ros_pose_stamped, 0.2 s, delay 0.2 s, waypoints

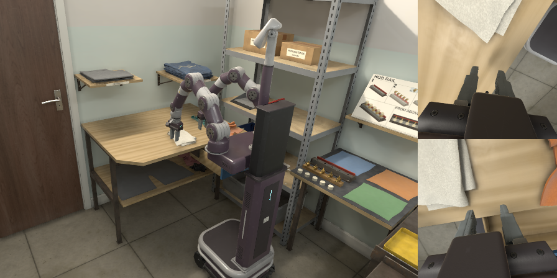R 486 -49 910, 14 0 -99, 0 -100 0, 44. L 488 185 881, 6 1 -100, -97 -24 -6, 32. Base. Camera -1019 1169 1744, 69 -58 -43, -62 -78 6
right_pose: {position: {x: 0.4864, y: -0.0488, z: 0.9102}, orientation: {x: 0.998, y: -0.001, z: 0.070, w: 0.002}}
right_gripper: {position: 0.0437}
left_pose: {position: {x: 0.4879, y: 0.1854, z: 0.8807}, orientation: {x: -0.786, y: 0.617, z: -0.021, w: 0.023}}
left_gripper: {position: 0.0324}
base: {forward: 0.0000, left: 0.0000, turn_left: 0.000}

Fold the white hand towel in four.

right_pose: {position: {x: 0.4862, y: -0.0489, z: 0.9101}, orientation: {x: 0.998, y: -0.002, z: 0.069, w: 0.004}}
left_pose: {position: {x: 0.5108, y: 0.1407, z: 0.8578}, orientation: {x: -0.712, y: 0.701, z: -0.032, w: 0.030}}
base: {forward: 0.0001, left: -0.0001, turn_left: 0.000}
